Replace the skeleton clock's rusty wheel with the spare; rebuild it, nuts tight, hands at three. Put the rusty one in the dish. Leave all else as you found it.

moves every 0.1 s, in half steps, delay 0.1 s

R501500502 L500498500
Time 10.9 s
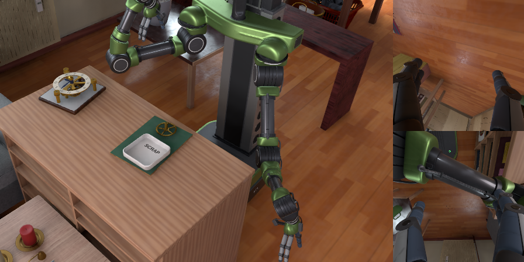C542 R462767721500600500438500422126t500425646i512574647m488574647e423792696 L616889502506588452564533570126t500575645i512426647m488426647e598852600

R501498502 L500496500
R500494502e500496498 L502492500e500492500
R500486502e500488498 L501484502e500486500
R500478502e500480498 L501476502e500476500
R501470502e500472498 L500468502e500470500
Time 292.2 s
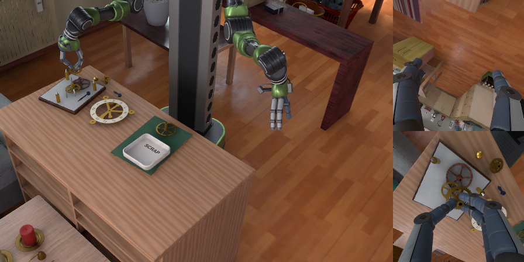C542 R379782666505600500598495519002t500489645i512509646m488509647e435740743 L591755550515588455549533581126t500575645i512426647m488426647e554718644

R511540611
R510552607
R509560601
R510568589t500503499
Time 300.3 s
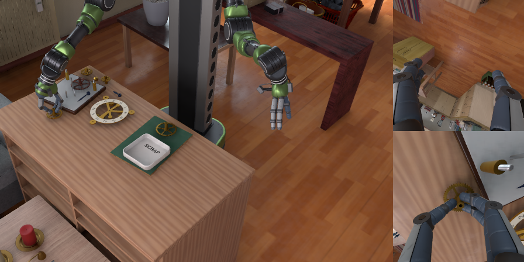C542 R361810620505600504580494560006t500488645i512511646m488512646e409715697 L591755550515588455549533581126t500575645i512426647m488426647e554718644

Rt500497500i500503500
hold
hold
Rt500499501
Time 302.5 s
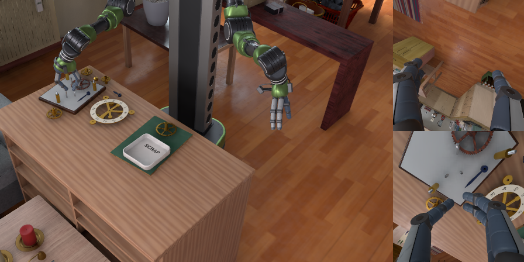C542 R378792639503600500597497525015t500483646i512516647m488515646e428734723 L591755550515588455549533581126t500575645i512426647m488426647e554718644

R559500565501540502500
R555504562500538502500
R546518552500530502500
R532534538500522500500
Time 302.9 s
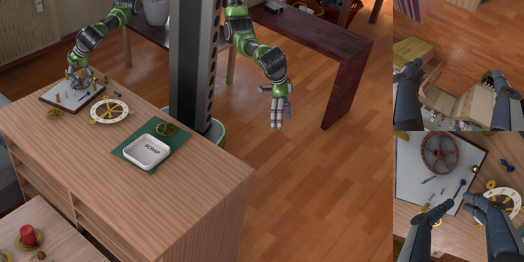C542 R390793652501600499600499497015t500483646i512516647m488515646e434738733 L591755550515588455549533581126t500575645i512426647m488426647e554718643

R519544523500514500500
R507542512
R503528505
R500512502
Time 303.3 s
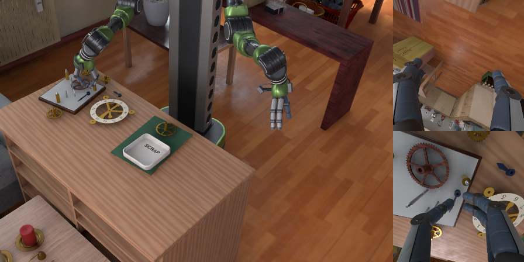C542 R393799655500600499599499489015t500483646i512516647m488515646e436739737 L591755550515588455549533581126t500575645i512426647m488426647e554718643

R500502502
hold
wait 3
R498502501
hold
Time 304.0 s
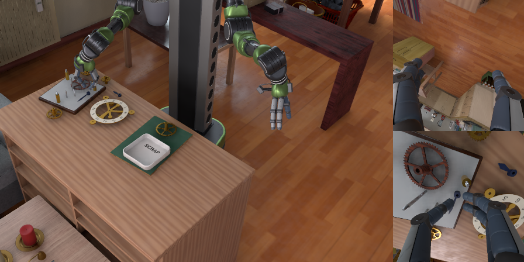C542 R393801655501600499599499489015t500483646i512516647m488515646e436739737 L591755550515588455549533581126t500575645i512426647m488426647e554718643

hold
hold
R496512501502502499500
R491526502502504499500
R491538502
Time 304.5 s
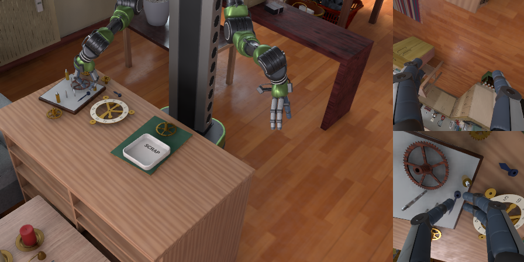C542 R393802655501600500599499488015t500483646i512516647m488515646e436739736 L591755550515588455549533581126t500575645i512426647m488426647e554718643

R495540503500504500500
R497534503
R499526504
hold
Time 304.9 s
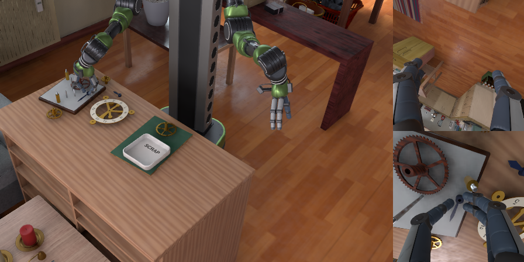C542 R392809655501600501599499486015t500483646i512516647m488515646e435738734 L591755550515588455549533581126t500575645i512426647m488426647e554718643

hold
Rt500499500
Rt500504500i500495500m500497501
Rt500505500i500494500m500496501
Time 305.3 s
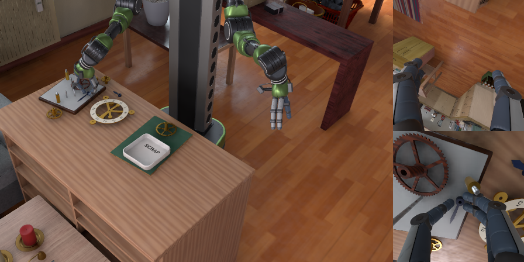C542 R392810655501600500599499486015t500484645i512516647m488515646e435738734 L591755550515588455549533581126t500575645i512426647m488426647e554718643

Rm500496500
Rt500505500i500494500m500494500
Rt500499500i500499500m500494500
Rt500501499i500498499m500499499
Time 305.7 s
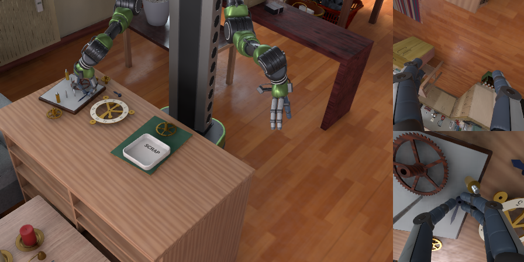C542 R392810655501600500599499486007t500487646i512512647m488511647e435738734 L591755550515588455549533581126t500575645i512426647m488426647e554718643

Rt500505498i500496498m500498498
Rt500509497i500494498m500496498
Ri500494498m500495498
R501506504
